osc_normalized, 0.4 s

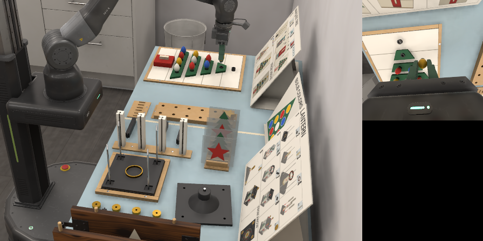R 635 267 117, 0 0 -100, 0 -100 0, 23. Base. Camera 760 -1529 1041, -13 81 -57, 98 17 2

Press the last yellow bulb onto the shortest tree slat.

[-0.015, 0.437, -0.136, 0.000, 0.000, 0.000, 1.00, 0.000, 0.000, 0.000]
